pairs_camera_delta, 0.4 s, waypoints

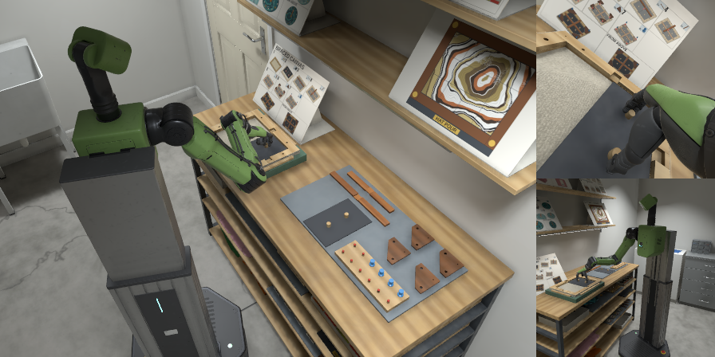R -46 -129 1907, 7 72 69, 83 -42 36, 86, tips 15 -3 124, 24 93 126, 6 101 125, -10 43 56. Base. Camera 1294, -6 -72 -70

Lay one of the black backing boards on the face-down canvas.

position x=+0 y=-1 z=+0 rotation rx=+0.0 ry=+0.4 rz=-0.4 grip=+10 thumb thumb_x=+0 thumb_y=-7 thumb_z=-1 index index_x=+0 index_y=+9 index_z=+0 middle middle_x=+0 middle_y=+6 middle_z=+0 ring ring_x=+0 ring_y=-1 ring_z=+2 | base forward=+0 left=+0 turn_left=+0.0
